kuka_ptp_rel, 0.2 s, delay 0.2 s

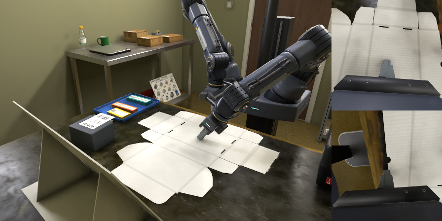R joints -13 42 19 107 -40 50 -31, 404 -37 39, -1 0 -100, 100 0 -1, 0. L joints 5 60 21 73 -8 47 -79, 584 11 18, 1 -54 -84, -100 -1 -1, 0. Torso joints 539. Base. Camera 1313 444 515, -70 -58 -42, -63 77 -1

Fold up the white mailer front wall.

R: PTP_REL {A1 0.45, A2 1.64, A3 -0.39, A4 -0.79, A5 -1.14, A6 -0.78, A7 0.24}
